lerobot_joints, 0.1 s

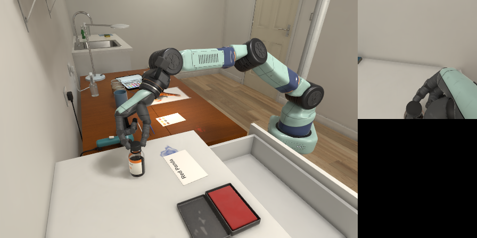R joints 51 59 39 32 -17 48 28, 721 -459 1047, 45 35 -82, 60 -80 -1, 10, tips 15 29 124, 16 64 125, 7 44 71, -10 40 64, -21 39 57. Camera 1079 -193 1357, -81 -33 -49, -38 93 -1
{"j1.pos": 51.0, "j2.pos": 58.9, "j3.pos": 39.4, "j4.pos": 32.1, "j5.pos": -17.0, "j6.pos": 48.3, "j7.pos": 28.3, "grip.pos": 11, "thumb_x.pos": 14.6, "thumb_y.pos": 28.6, "thumb_z.pos": 123.8, "index_x.pos": 16.3, "index_y.pos": 63.8, "index_z.pos": 125.3, "middle_x.pos": 6.6, "middle_y.pos": 43.6, "middle_z.pos": 71.4, "ring_x.pos": -9.9, "ring_y.pos": 40.2, "ring_z.pos": 63.6, "little_x.pos": -21.0, "little_y.pos": 39.1, "little_z.pos": 57.3}

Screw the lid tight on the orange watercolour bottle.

{"j1.pos": 51.1, "j2.pos": 57.8, "j3.pos": 37.8, "j4.pos": 35.5, "j5.pos": -17.6, "j6.pos": 45.3, "j7.pos": 31.6, "grip.pos": 0, "thumb_x.pos": 20.3, "thumb_y.pos": 68.0, "thumb_z.pos": 104.2, "index_x.pos": 23.6, "index_y.pos": 23.8, "index_z.pos": 103.4, "middle_x.pos": 6.6, "middle_y.pos": 43.7, "middle_z.pos": 68.4, "ring_x.pos": -9.9, "ring_y.pos": 40.2, "ring_z.pos": 60.6, "little_x.pos": -20.3, "little_y.pos": 39.1, "little_z.pos": 55.5}
